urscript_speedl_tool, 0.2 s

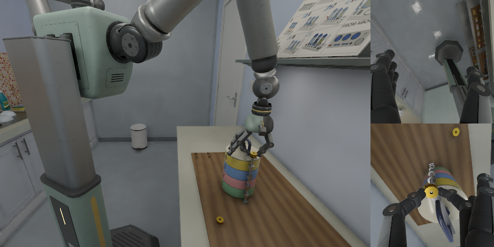R 253 305 535, 0 100 0, -98 0 20, 18, tips 0 -20 144, 23 85 143, 0 16 145, -23 78 145. L -526 -4 1191, 0 100 0, 90 0 -44, 126, tips 0 76 145, 23 -74 147, 0 -74 147, -23 -74 147. Base. Camera 1367, 1 35 94, 100 -2 0

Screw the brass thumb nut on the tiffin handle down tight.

speedl(in_tool([0.000, 0.000, 0.000, 0.00, 0.00, 0.11]), a=5) # right
rq_move(249) # right
set_thumb([0.000, 0.000, 0.000]) # right
set_index([0.000, 0.000, 0.000]) # right
set_middle([0.000, 0.000, 0.000]) # right
set_ring([0.000, 0.000, 0.000]) # right
speedl(in_tool([0.000, 0.000, 0.000, 0.00, 0.00, 0.00]), a=5) # left
rq_move(0) # left
set_thumb([0.000, 0.000, 0.000]) # left
set_index([0.000, 0.000, 0.000]) # left
set_middle([0.000, 0.000, 0.000]) # left
set_ring([0.000, 0.000, 0.000]) # left
set_base([0.000, 0.000, 0.00])
